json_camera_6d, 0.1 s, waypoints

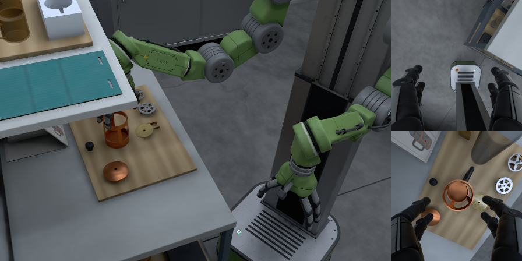R -240 -57 1344, -17 64 75, 58 -55 60, 100, tips 18 -58 147, 18 57 147, -18 57 147, -18 -57 147. L 239 195 1132, -6 72 69, -75 -49 44, 126, tips 18 74 147, 18 -74 147, -18 -74 147, -18 74 147. Base. Camera 1901, 4 -72 -69
{"right": {"position": [-0.240, -0.057, 1.344], "rotation": [-0.793, -0.542, 0.278, 0.585, -0.549, 0.597], "gripper": 0.100, "thumb": [0.018, -0.058, 0.147], "index": [0.018, 0.057, 0.147], "middle": [-0.018, 0.057, 0.147], "ring": [-0.018, -0.057, 0.147]}, "left": {"position": [0.239, 0.195, 1.132], "rotation": [-0.659, 0.490, -0.570, -0.749, -0.494, 0.442], "gripper": 0.126, "thumb": [0.018, 0.074, 0.147], "index": [0.018, -0.074, 0.147], "middle": [-0.018, -0.074, 0.147], "ring": [-0.018, 0.074, 0.147]}, "base": [0.000, 0.000, 0.000]}

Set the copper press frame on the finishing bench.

{"right": {"position": [-0.246, -0.061, 1.346], "rotation": [-0.764, -0.574, 0.294, 0.619, -0.523, 0.586], "gripper": 0.099, "thumb": [0.018, -0.058, 0.146], "index": [0.018, 0.058, 0.147], "middle": [-0.018, 0.058, 0.147], "ring": [-0.018, -0.058, 0.147]}, "left": {"position": [0.239, 0.195, 1.133], "rotation": [-0.659, 0.489, -0.571, -0.749, -0.494, 0.442], "gripper": 0.126, "thumb": [0.018, 0.074, 0.147], "index": [0.018, -0.074, 0.147], "middle": [-0.018, -0.074, 0.147], "ring": [-0.018, 0.074, 0.147]}, "base": [0.000, 0.000, 0.001]}
